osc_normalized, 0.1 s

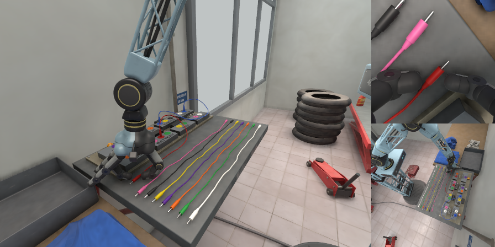R 756 185 7, 11 7 -99, 84 52 13, 26, tips 0 -26 157, 30 124 158, 0 24 160, -30 124 158. Base. Camera 416 526 378, 39 -84 -39, -91 -40 -5

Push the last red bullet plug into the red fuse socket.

[0.001, -0.004, -0.004, 0.005, -0.004, 0.007, 0.66, 0.000, 0.013, 0.000, 0.000, 0.000, 0.000, 0.000, -0.007, 0.000, 0.000, 0.000, 0.000, 0.000, 0.000, 0.000]
